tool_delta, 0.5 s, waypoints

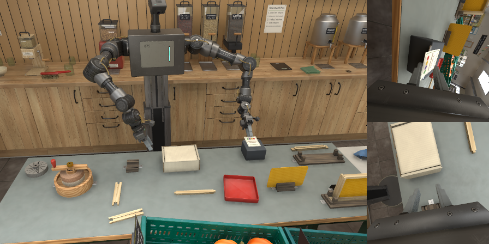R -175 898 1241, 43 90 1, 10 -3 -99, 40. L 437 960 1441, 9 50 -86, 5 -87 -50, 28. Base. Camera 1910, 1 51 86, 100 -1 0

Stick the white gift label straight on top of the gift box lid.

R500500500 L500499500500500500488 B500500500
